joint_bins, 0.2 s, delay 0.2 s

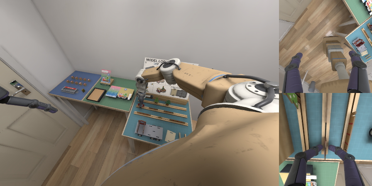R joints 71 25 -112 51 -56 5 -10, 445 -335 899, 0 0 -100, -65 76 0, 15, tips 0 -16 146, 0 16 146. L joints 131 16 -106 94 -84 39 -105, 376 162 1306, 0 0 -100, 0 -100 0, 126, tips 0 75 146, 0 -74 147. Torso joints 700. Base. Head -36 48. Camera 81 -47 1568, 54 -39 -75, -59 -81 0

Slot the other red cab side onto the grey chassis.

128 128 128 128 128 128 128 16 128 133 128 128 125 129 128 128 128 128 128 128 128 255 128 128 128 128 128 128 128 128 128 128 128 128
